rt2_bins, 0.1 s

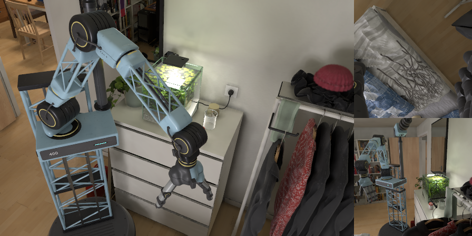R 620 376 299, 0 0 -100, 0 100 0, 152, tips 0 -92 176, 30 90 178, 0 90 178, -30 90 178. Camera 1191 84 1159, -72 31 -62, 36 93 5

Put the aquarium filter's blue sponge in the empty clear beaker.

0 128 128 137 128 128 128 0 128 128 128 128 128 128 128 128 128 128 128 128
